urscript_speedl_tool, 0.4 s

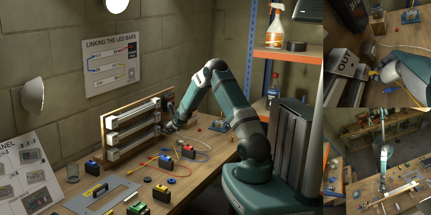R 11 742 1689, -77 60 22, 55 45 71, 0, tips 14 37 124, 16 59 125, 7 45 62. Base. Camera 822, 0 33 94, 100 0 0

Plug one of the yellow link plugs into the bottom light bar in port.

speedl(in_tool([0.007, -0.001, -0.004, 0.01, 0.00, -0.01]), a=5)
rq_move(255)
set_thumb([0.000, 0.000, 0.000])
set_index([0.000, 0.000, 0.000])
set_middle([0.000, 0.000, 0.000])
set_base([0.000, 0.000, 0.000])
